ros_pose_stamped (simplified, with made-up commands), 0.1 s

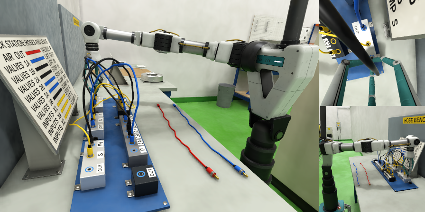R 735 -426 91, 0 0 -100, 72 -69 0, 2, tips 0 -6 198, 7 4 199, -6 4 199. Base. Camera 682 523 354, -29 -89 -35, -96 29 6
pose: {position: {x: 0.7353, y: -0.4263, z: 0.0908}, orientation: {x: 0.920, y: 0.391, z: -0.001, w: 0.002}}
gripper: {position: 0.0020}
thumb: {thumb_x: 0.0000, thumb_y: -0.0060, thumb_z: 0.1982}
index: {index_x: 0.0075, index_y: 0.0044, index_z: 0.1988}
middle: {middle_x: -0.0064, middle_y: 0.0039, middle_z: 0.1987}
base: {forward: 0.0000, left: 0.0000, turn_left: 0.000}

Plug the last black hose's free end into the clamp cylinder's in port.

pose: {position: {x: 0.7345, y: -0.4270, z: 0.0873}, orientation: {x: 0.920, y: 0.391, z: -0.002, w: 0.001}}
gripper: {position: 0.0717}
thumb: {thumb_x: 0.0000, thumb_y: 0.0319, thumb_z: 0.1774}
index: {index_x: -0.0408, index_y: -0.0237, index_z: 0.1657}
middle: {middle_x: 0.0416, middle_y: -0.0241, middle_z: 0.1657}
base: {forward: -0.0001, left: 0.0000, turn_left: 0.000}
